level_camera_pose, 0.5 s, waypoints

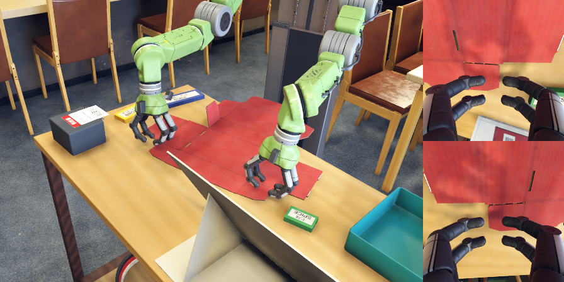R -144 647 948, 4 98 -20, 85 -14 -51, 27, tips 18 -22 131, 18 21 131, -18 21 131, -18 -21 130. L 160 647 755, -20 98 -5, 82 14 -55, 26, tips 18 21 130, 18 -21 130, -18 -21 130, -18 21 131. Base. Camera 672, 2 56 83, 100 -4 0
R464662487504598480585486449027t500500500i500500500m500500500r500500500 L540662439480598495582514445026t500500500i500500500m500500500r500500500 B500500500

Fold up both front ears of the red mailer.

R464666487504598480585486449027t500499500r500500499 L540666439480598494582514445027
